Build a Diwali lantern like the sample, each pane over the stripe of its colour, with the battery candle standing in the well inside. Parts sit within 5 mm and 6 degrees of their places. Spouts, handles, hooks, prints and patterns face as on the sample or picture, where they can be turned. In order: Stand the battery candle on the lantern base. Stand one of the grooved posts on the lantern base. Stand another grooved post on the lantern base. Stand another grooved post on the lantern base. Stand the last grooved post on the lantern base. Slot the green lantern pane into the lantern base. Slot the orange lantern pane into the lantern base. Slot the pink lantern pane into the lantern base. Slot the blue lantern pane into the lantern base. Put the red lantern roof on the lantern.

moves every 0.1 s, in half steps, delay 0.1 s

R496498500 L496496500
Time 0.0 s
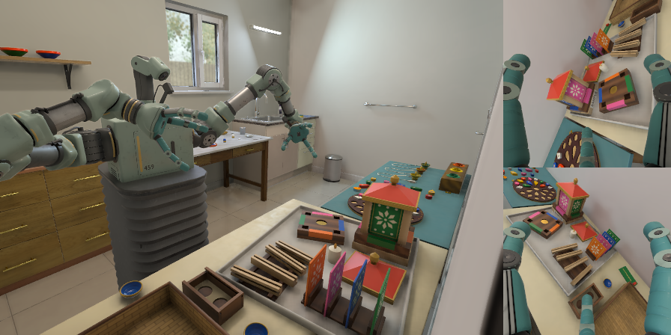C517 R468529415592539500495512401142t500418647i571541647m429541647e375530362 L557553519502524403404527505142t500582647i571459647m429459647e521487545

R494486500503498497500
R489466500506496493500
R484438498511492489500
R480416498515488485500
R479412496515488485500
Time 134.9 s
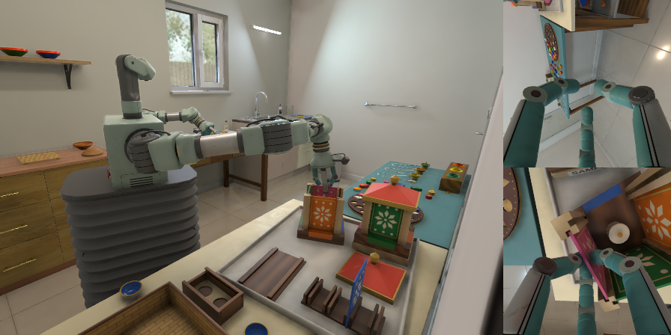C517 R575589479518598493405516474002t500491646i510506646m494502645e519530428 L460572611571557458433573485032t500519646i517490646m471483646e350543616

R498500496t500498499i502502499m498502499
Rt500493500i507504500m492506500
Rt500488500i510506500m488509500
Rt500490501i507504501m489508501
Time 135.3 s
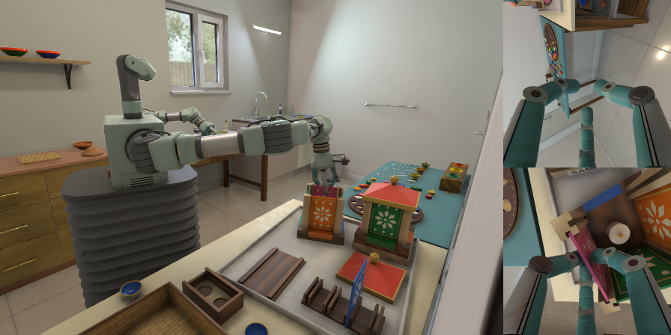C517 R575589479518598493405516474012t500487646i514509646m489505645e519530428 L460572611571557458433573485032t500519646i517490646m471483646e350543616

Ri503501501m494504502
Rm498501501
hold
hold
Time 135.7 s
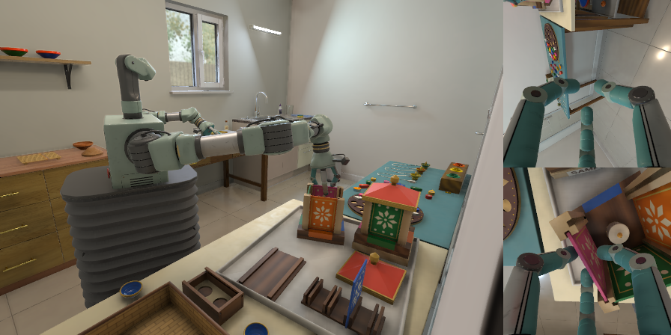C517 R575589479518598493405516474028t500479646i519511647m481511646e519530428 L460572611571557458433573485032t500519646i517490646m471483646e350543616

hold
hold
R498484496
R499462498
R499430492
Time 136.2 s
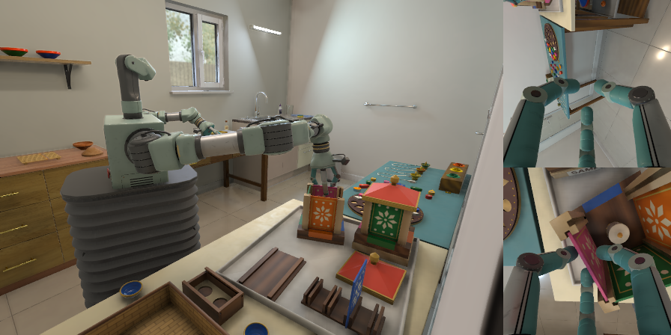C517 R575589479518598493405516474028t500478646i519511647m481511646e519529428 L460572611571557458433573485032t500519646i517490646m471483646e350543616

R498402484502496499500
R494400455502486499500
R491424415502474499500
R486460378500462500500
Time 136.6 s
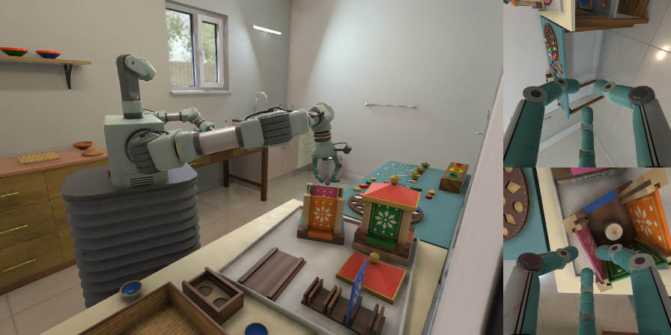C517 R574575476519598495406516471028t500478646i519511647m481511646e517521423 L460572612571557458433573485032t500519646i517490646m471483646e350543616

R485488355500456500500
R484502346503454501500
R484508346503454501500
R483510349503454501500
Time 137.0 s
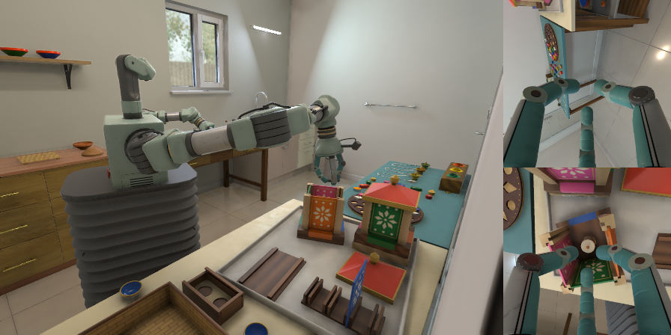C517 R572572454519598500415517450028t500478646i519511647m481511646e512522401 L460572611571557458433573485032t500519646i517490646m471483646e350543616

R483510351500454500500
R483510349500454500500
R483510349500454500500
R483510349502452499500
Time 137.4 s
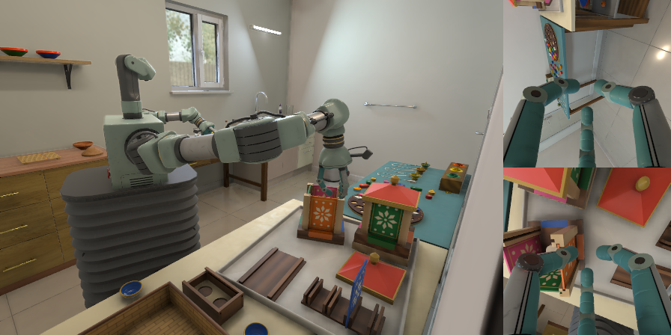C517 R570574431519598505430517430028t500478646i519511647m481511646e503526382 L460572611571557458433573485032t500519646i517490646m471483646e350543616

R483510349502452499500
R483510349502452499500
R483510349500454500500
R483510349501454502500
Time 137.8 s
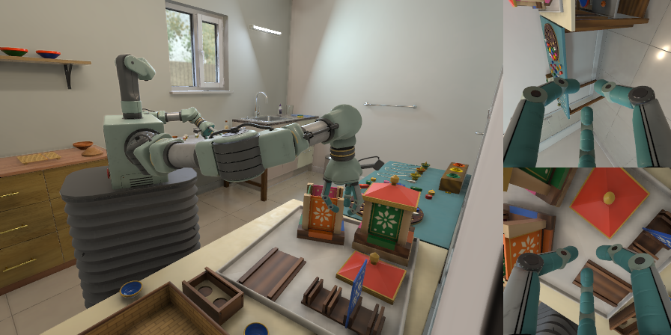C517 R567576407517598511451518415028t500478646i519511647m481511646e494531370 L460572611571557458433573485032t500519646i517490646m471483646e350543616

R485508350500454500500
R485512355500454500500
R485516359500454500500
R486524382500462500500
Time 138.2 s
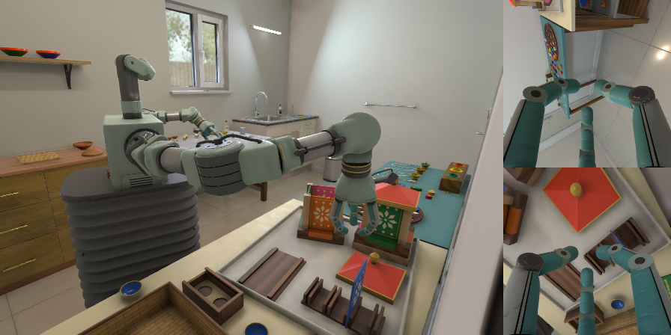C517 R565578384514598516473519406028t500478646i519511647m481511646e488534364 L460572611571557459433573485032t500519646i517490646m471483646e351543616

R489532416500472500500
R493532453
R495522478
hold
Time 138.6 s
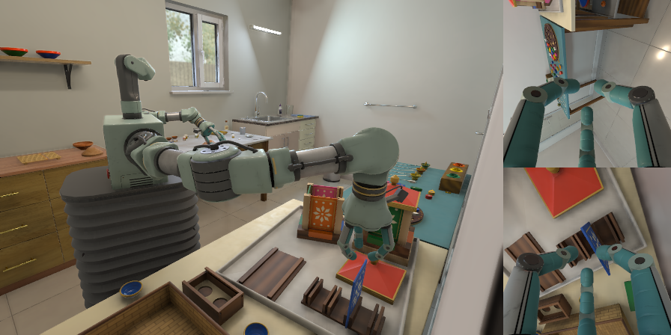C517 R564583371511598518487519403028t500478646i519511647m481511646e488536364 L460572611571557459433573485032t500519646i517490646m471483646e351543616

hold
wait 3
R497496503
R498496505
hold
